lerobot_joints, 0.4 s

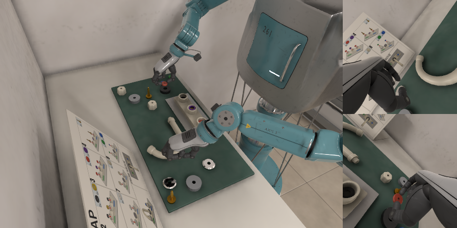R joints 28 52 -52 123 16 -73 62, 422 -231 871, 0 -1 -100, 100 -1 0, 10, tips 18 28 107, 18 63 108, 6 44 66. L joints 53 36 -70 97 29 -57 46, 535 134 875, 6 -1 -100, -95 31 -6, 9, tips 17 -29 106, 18 -64 107, 6 -43 74. Torso joints 357. Base. Camera 754 497 1480, -33 -64 -70, -90 43 3
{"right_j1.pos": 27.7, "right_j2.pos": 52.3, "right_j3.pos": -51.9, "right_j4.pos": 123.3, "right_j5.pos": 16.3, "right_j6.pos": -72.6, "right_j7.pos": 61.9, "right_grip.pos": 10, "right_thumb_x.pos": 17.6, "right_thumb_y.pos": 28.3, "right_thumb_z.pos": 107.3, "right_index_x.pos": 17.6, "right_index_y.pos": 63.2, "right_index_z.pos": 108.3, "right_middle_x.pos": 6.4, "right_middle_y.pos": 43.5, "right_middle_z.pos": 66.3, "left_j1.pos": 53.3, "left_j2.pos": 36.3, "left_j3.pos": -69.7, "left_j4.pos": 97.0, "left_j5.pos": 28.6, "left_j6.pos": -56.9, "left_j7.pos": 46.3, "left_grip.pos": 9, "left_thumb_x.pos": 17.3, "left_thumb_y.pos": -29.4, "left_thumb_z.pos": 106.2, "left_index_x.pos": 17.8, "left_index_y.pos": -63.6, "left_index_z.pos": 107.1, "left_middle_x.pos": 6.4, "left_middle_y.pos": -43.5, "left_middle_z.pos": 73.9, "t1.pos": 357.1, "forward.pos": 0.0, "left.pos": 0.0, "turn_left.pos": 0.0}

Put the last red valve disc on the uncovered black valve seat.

{"right_j1.pos": 27.8, "right_j2.pos": 40.6, "right_j3.pos": -58.8, "right_j4.pos": 128.3, "right_j5.pos": 6.2, "right_j6.pos": -86.6, "right_j7.pos": 66.3, "right_grip.pos": 0, "right_thumb_x.pos": 17.6, "right_thumb_y.pos": 33.8, "right_thumb_z.pos": 104.7, "right_index_x.pos": 18.8, "right_index_y.pos": 56.4, "right_index_z.pos": 105.2, "right_middle_x.pos": 6.4, "right_middle_y.pos": 44.6, "right_middle_z.pos": 63.8, "left_j1.pos": 56.7, "left_j2.pos": 38.8, "left_j3.pos": -68.9, "left_j4.pos": 83.5, "left_j5.pos": 36.5, "left_j6.pos": -46.8, "left_j7.pos": 39.2, "left_grip.pos": 10, "left_thumb_x.pos": 17.3, "left_thumb_y.pos": -28.9, "left_thumb_z.pos": 106.7, "left_index_x.pos": 17.8, "left_index_y.pos": -64.7, "left_index_z.pos": 107.2, "left_middle_x.pos": 6.4, "left_middle_y.pos": -43.6, "left_middle_z.pos": 74.0, "t1.pos": 356.9, "forward.pos": 0.0, "left.pos": 0.0, "turn_left.pos": 0.0}
